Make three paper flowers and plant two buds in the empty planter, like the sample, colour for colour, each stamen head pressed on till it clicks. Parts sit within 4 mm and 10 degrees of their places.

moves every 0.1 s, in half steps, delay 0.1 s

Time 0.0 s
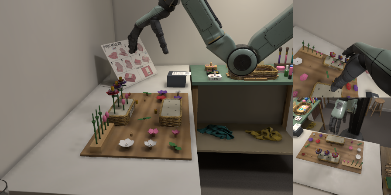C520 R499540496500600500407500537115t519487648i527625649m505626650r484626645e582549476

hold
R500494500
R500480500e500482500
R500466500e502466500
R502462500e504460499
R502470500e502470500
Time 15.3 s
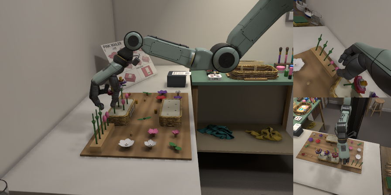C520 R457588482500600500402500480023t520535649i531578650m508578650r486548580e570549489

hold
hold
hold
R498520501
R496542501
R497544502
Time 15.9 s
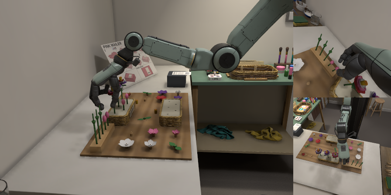C520 R457591482500600500402500480023t520535649i531578650m508578650r486548580e570549489

R498534501
R500518500
R502504499
hold
hold
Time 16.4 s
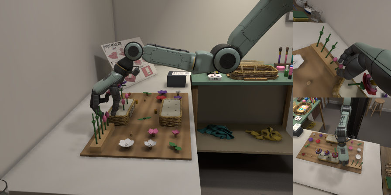C520 R457597482500600500402500480023t520535649i531578650m508578650r486548580e571550489

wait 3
Rt500503500i500497500m501497500
Rt500504500i500495500m501495500
Rt500504500
Rt499504500i500495500m500495500
Rt499504500i500495500m500495500
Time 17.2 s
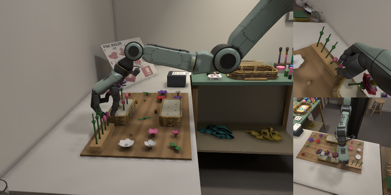C520 R457597482500600500402500480015t520539649i531573650m509573650r486548580e571550489

Rt500504500i500495500m500495500
Rt500504500i500495500m500495500
Rt500501500i500499500m500499500
Rt500504499i499498499m499498499r500500498
R500500500t501506498r500500496
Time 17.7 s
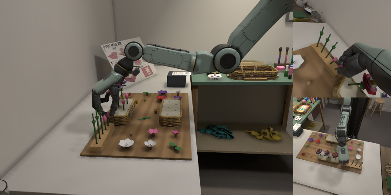C520 R457597482500600500402500480009t519541649i531568650m509569650r486548580e571550489

Rt501507498i499496499m500496499
Rr500500496
Rr500500497
Rr500500497
Rr500501497
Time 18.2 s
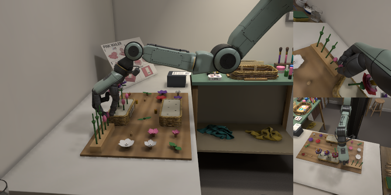C520 R457597482500600500402500480007t520542649i531568650m509568650r486549574e571550489

hold
R500492500
R500478500
R500464500
R503456500
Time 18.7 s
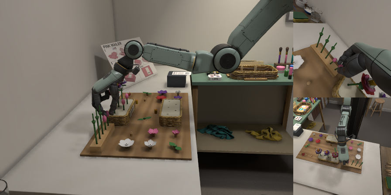C520 R457594482500600500402500480007t520542649i531568650m509568650r486550572e570550489

R508446504500504500500
R520432511499508498500
R538430520499512498500
R559436532500512500500
R575452540502512499500
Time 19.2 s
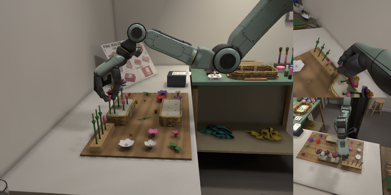C520 R463577485499600500401499487007t520542649i531568650m509568650r486550572e574552490

R584470546500514497500
R588484548500514497500
R589494547500512497500
R589502547500512497500t499506499i500497499m499497498r500501499
R589508547500514497500
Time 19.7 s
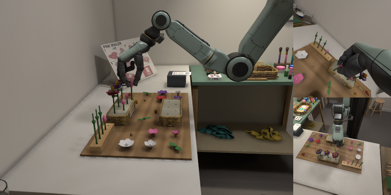C520 R486571498499600500400499499007t520542649i531568650m509568650r486550572e590562493

R591514549500514497500
R591518549500512497500
R589520547500512497500
R587524547499514498500
R585530545499514498500
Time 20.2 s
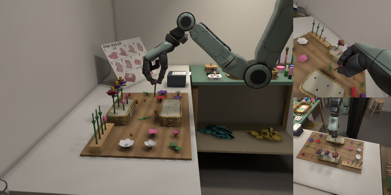C520 R511574511499600500401499512007t519542649i531568650m508568650r486550571e611569494

R581532543500512497500
R567532536500510497500
R547530525500508497500
R528522515
R509510506502502499500
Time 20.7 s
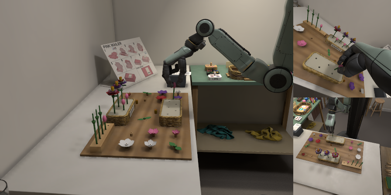C520 R528582520500600499402500522007t519542649i531568650m508568650r486550571e626572491

hold
hold
hold
hold
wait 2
R507512495
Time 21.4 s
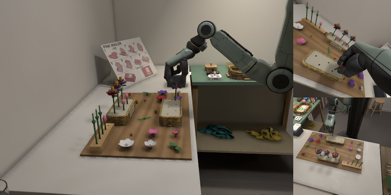C520 R529583521500600500402500522007t519542649i531568650m508568650r486550571e626572490

R511520492
R507518495
R500514500
R495512503
R495512506
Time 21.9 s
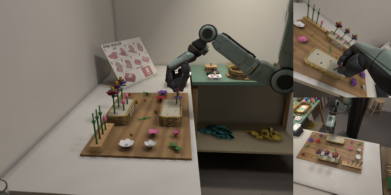C520 R530587520500600500402500522007t519542649i531568650m508568650r486550571e629572489

R496520505
R498526501
R499528498
R497526500t501506498i499497499m500498499
R498518501
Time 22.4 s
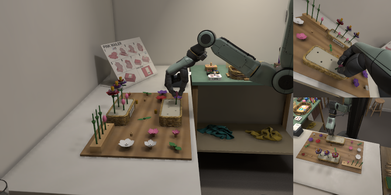C520 R529593520500600500402500522007t519542649i531568650m508568650r486550571e631572488

R500506500
hold
hold
hold
Rt500503499i500498499m500499499
Rt500500501i500499500m500499500
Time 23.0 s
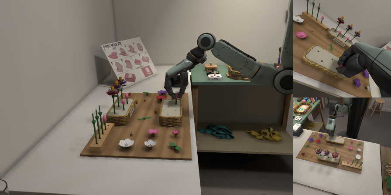C520 R529595520500600500402500522007t519542649i531568650m508568650r486550571e632572488

Rt500499500i500501500m500501500
hold
Rt500499499i500502500m500502500
Rt500499500m500502500
Rt500495500i500506500m500506500
Rt500493500i500508500m500508500r500499504
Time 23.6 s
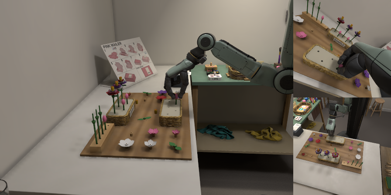C520 R529595520500600500402500522013t519539649i531571650m508572650r486550571e632572488

Rt501495500r500499506
Rm500503500r500499506
Rr500499505
hold
R500490500
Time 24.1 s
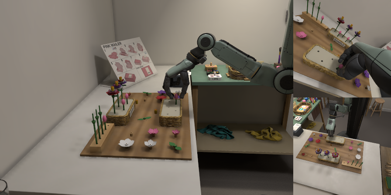C520 R529595520500600500402500522024t519534649i531578650m508578650r486549579e632572488

R500472500r500500501
R496458498
R488454494
R466456480500498500500
R441464461500496500500
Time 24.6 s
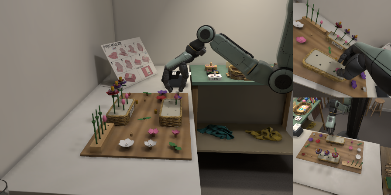C520 R526585518500600500402500522024t519534649i531578650m508578650r486549580e625572490

R420472449500496500500
R411482443499496498500
R410488441500496500500
R410492441498496501500
R410496441498496501500
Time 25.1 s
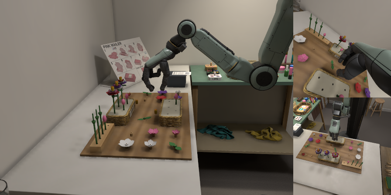C520 R502580503501600500402501518024t519534649i531578650m508578650r486549580e604568491

R410498441500496503500
R410502441500494503500
R408504442
R411508443500496503500
R411510443500496503500
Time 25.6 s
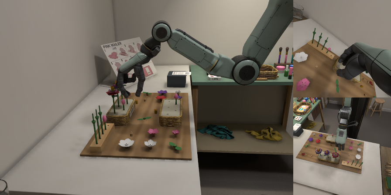C520 R477581486501600500401501514024t519534649i531578650m508578650r486549580e585559487

R412516444500496503500
R416522447500496503500
R430528456500496503500
R453532472
R478526486500498503500
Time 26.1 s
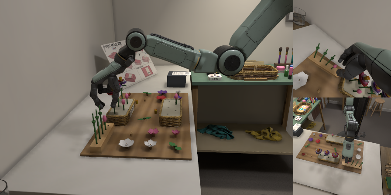C520 R457587473501600500401501510024t519534649i531578650m508578650r486549580e570549482

R493512497
hold
hold
hold
hold
hold
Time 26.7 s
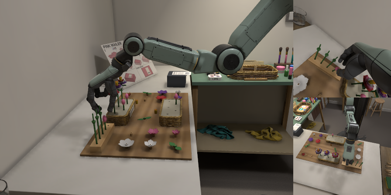C520 R456588473500600500400500510024t519534649i531578650m508578650r486549580e570549481

hold
R500522503
R498542501
R500544500
R500532500
R500518500
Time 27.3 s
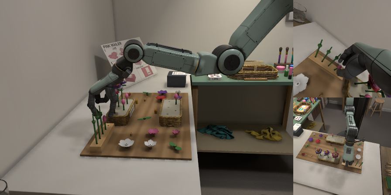C520 R455596473500600500400500510024t519534649i531578650m508578650r486549580e571550482

hold
hold
hold
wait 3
Rt500504500i500495500m500496500
R501498502t500506500i500494500m500495500
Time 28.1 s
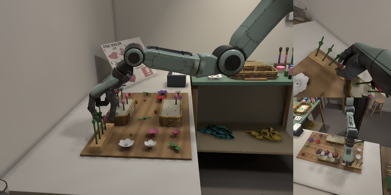C520 R455598473500600500400500510023t520535649i531577650m508577650r486549580e571550482

Ri500493500m500495500
Rt500505500i499493500m500495500
Rt500505500i500493500m500495500
Rt500505500i500493500m500495500
Rt500500499i500498499m500494499
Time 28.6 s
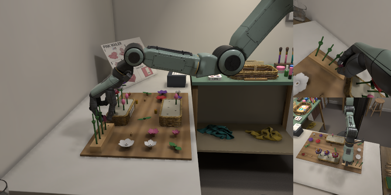C520 R455597473500600500400500510008t520541649i531567651m508570650r486549580e571550482

Rt500504499i499497499m500498499
Rt501507497i499497498r500500497
Rt500507498i499498499
Rr500500496
Rt500504499r500500497
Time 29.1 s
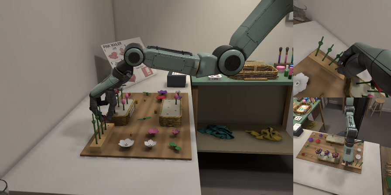C520 R455597473500600500400500510007t519542648i531567650m508570650r486549577e571550482

Rm500498499r500501497
hold
hold
hold
R502490499
R502474499t501505499r500500499
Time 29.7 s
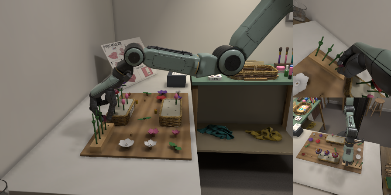C520 R456597473500600500400500510007t519542649i531567650m508569650r486550574e571550482

R504464502
R511460505
R532464514
R563470527500502500500r500500499
R586476535m500497499
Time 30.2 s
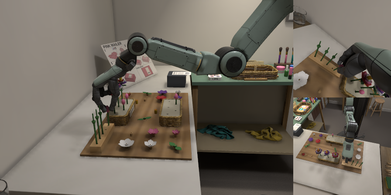C520 R463587476499600500401499510007t520542649i531567650m508569650r486550573e576554483

R598480539
R603486542500502497500
R603490542
R600490542
R603492542500502497500
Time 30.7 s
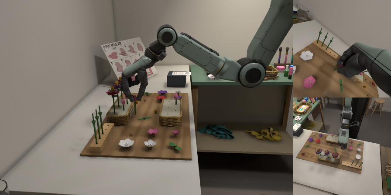C520 R490582487499600500401499512007t520542649i531567650m508569650r486550572e597565487

R604494544
R603496542
R600500542500502497500
R598504541
R583508535
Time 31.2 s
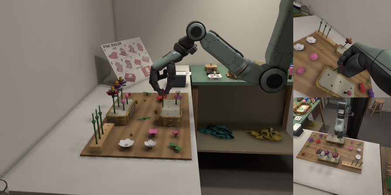C520 R518581499499600500401499513007t520542649i531567650m508569650r486550572e620571489

R560514524
R534514513500502497500
hold
R501502502499500498500
hold
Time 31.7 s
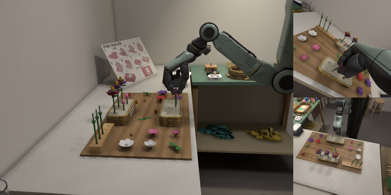C520 R526583502500600500401500514007t520542649i531567650m508569650r486550572e628572488

hold
hold
hold
hold
R502510499
R504518499
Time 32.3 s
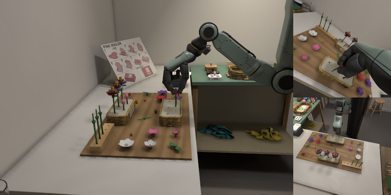C520 R526583502500600500401500514007t520542649i531567650m508569650r486550572e629572488

R503518500
R500514503
R496512505
R495512503
R497518500
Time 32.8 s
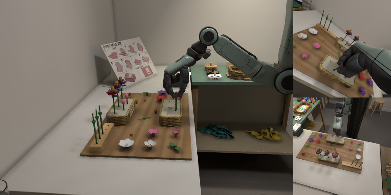C520 R526588503500600500401500514007t520542649i531567650m508569650r486550572e631572488

R500526497
R500530497
R500526497
R500516497
hold
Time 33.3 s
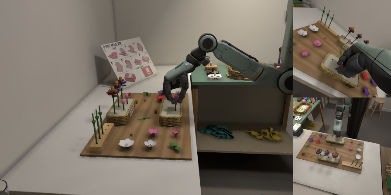C520 R526595502500600500401500514007t520542649i531567650m508569650r486550572e634572487

hold
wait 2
Rt500503499i500499500m500499499
Rt500501500i500499500m500499500
Rt500499500i500501500m500501500
Rt500499500
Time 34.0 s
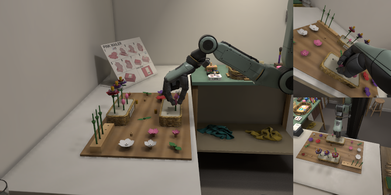C520 R526595502500600500401500514008t520541649i531567651m508570650r486550572e634572487

Rt500499500i500502500m500501500
Rt500499500m500502500
Rt500495500i500506500m500506500
Rt500494500i500508500m500507500r500499504
Rt500496500m500505500r500499506
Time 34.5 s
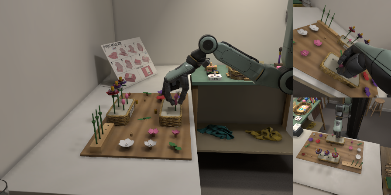C520 R526595502500600500401500514018t519537649i531573650m508575650r486549573e634572487

Rr500499506
Rr500500504
Rm500499500
R500492500
R500476500r500500501
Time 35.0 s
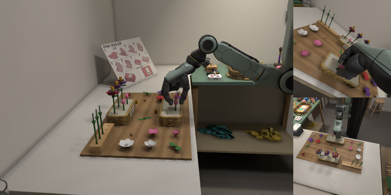C520 R526594502500600500401500514022t519535649i531577650m508577650r486549579e634572487

R500468500
R498468501
R500476500
hold
R500498500
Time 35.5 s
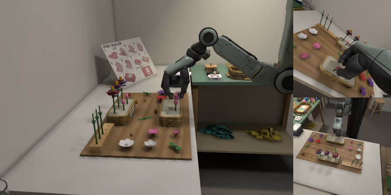C520 R526588502500600500401500514022t519535649i531577650m508576650r486549580e631572488

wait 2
Rt500499500i500502500m500500499
Rt500489502i499514502m499491493
Rt499472502i497531502m498478472
Rt501463500i494540499m499479455
Rt501464497i491533496m500488453
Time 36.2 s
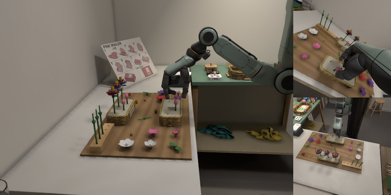C520 R526588502500600500401500514050t519511651i528606653m506555622r486549580e630572488

Rt501476496i492519495m501497472
Rm501498489
Ri498502499m501499493
Ri499501500
hold
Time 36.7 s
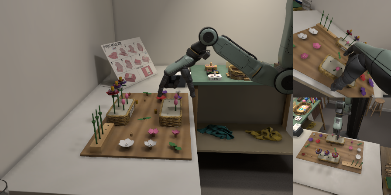C520 R526588502500600500401500514082t520488647i520625648m508552590r486549580e630572488

Rt500502501i500498501
Rt500509502i500489502
Rt500512501i500486501
Rt500514501i500486501
Rt499511500i499489500
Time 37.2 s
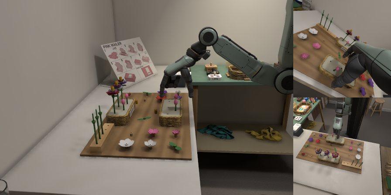C520 R526588502500600500401500514063t520499649i520611650m508552589r486549580e630572488

Rt499510500i499490499
Rt500509498i500489492
Rt500509493i501489487
Rt501510486i502490483
Rt502510482i502491487
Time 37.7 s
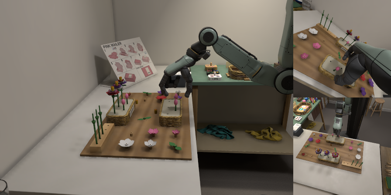C520 R526588502500600500401500514038t520515643i521592637m508552589r486549580e630572488

Rt502509486i502491493
Rt502509492i502490498
Rt500509498i501490500
Rt500509499i500495500
Rt500506500i500496500
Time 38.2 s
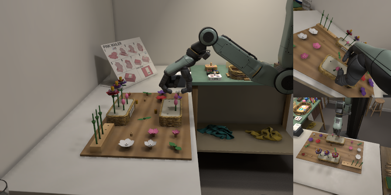C520 R526588502500600500401500514016t522530629i523579630m508552589r486549580e630572488

Rt500505500
Rt501500500
Rt500501500
Rt500499500
Rt500501499i500497499m500500499r500500499
Rt500501500i500500501m500500501r501500500
R492494496i500499500r501500500
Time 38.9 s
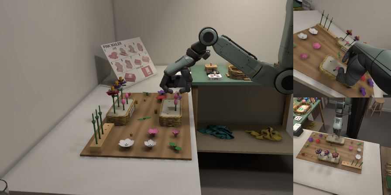C520 R526588502500600500401500514011t522534628i524576630m508552589r486549579e630572488

R476484487t500503499i500498499m500500499r500500499
R459478480500498500500t500502500i500501500m500501500r499500500
R447480474i500501500
R442482470501498502500t500500501m500500501r500500501
R441484468
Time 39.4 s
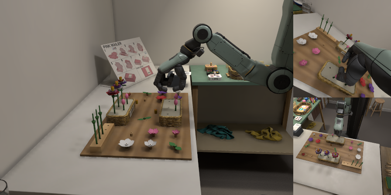C520 R517583497500600500401500513009t522536628i524576630m508553589r486549579e618571489

R441486468500498503500
R439488469500496503500
R439488469
R439488469
R439490469500498503500
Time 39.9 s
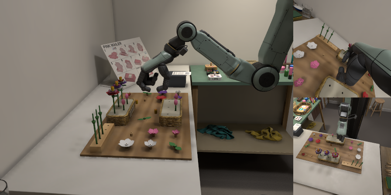C520 R500580489499600500401499511009t522536629i524576630m508552590r487549580e602567487

R440490466
R441490468500498503500
R439492469500498503500
R439494469500498503500
R439492469500498503500
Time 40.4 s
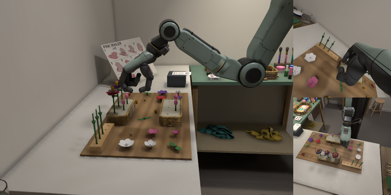C520 R483577480498600500400498509009t522536629i524576630m508552590r487549580e588561485

R439492469500498503500
R439494469500498503500
R439496469501498504500
R438498468501498504500
R441500468500498503500
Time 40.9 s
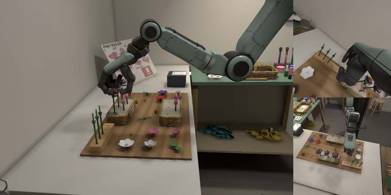C520 R465576471496600500400496507009t522536629i524576630m508552590r487549580e575553481

R443502471500498503500
R452504477500498503500
R470508485
R484508492
hold
